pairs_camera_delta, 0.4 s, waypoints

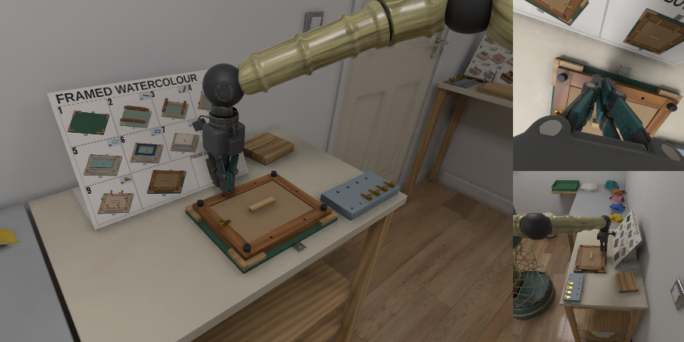R -78 24 807, -5 85 52, 78 -29 56, 5. Camera 1316, 5 -85 -52

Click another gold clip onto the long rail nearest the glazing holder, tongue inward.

position x=-1 y=+3 z=+2 rotation rx=+0.1 ry=+0.1 rz=+0.3 grip=+1
